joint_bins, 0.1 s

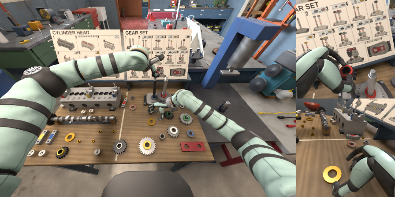R joints 43 37 -38 96 104 -74 23, 450 -45 41, -42 35 -84, 65 76 0, 40, tips 13 3 98, 13 76 99, 5 37 62. L joints 93 34 -71 85 73 -69 120, 610 -61 229, 9 -53 -84, -99 -17 0, 14, tips 13 -20 91, 14 -56 92, 5 -38 53. Torso joints 244. Base. Head -1 41. Camera 143 -3 547, 66 -2 -75, -2 -100 0

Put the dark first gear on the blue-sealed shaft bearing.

125 126 127 129 123 131 126 128 128 128 128 128 128 128 128 128 128 126 128 127 127 125 130 127 0 128 128 128 128 128 128 128 128 128 128 128 128 128 128 128
